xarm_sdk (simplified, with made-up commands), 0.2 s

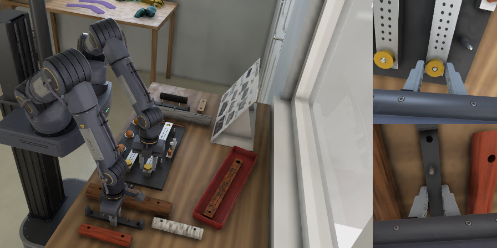R 391 -377 1, 0 1 -100, 0 -100 -1, 22. L 428 -146 44, 0 0 -100, 100 9 0, 35. Base. Camera 686 -1027 910, -12 80 -58, 97 21 9
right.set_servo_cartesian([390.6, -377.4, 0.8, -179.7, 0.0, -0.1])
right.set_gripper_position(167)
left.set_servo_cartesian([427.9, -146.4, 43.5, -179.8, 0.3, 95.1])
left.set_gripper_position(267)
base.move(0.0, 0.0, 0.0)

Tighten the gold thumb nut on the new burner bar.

right.set_servo_cartesian([390.5, -377.3, 2.1, -179.6, 0.1, -0.1])
right.set_gripper_position(0)
left.set_servo_cartesian([428.1, -146.0, 43.1, -179.8, 0.2, 98.2])
left.set_gripper_position(22)
base.move(-0.1, 0.0, 0.0)
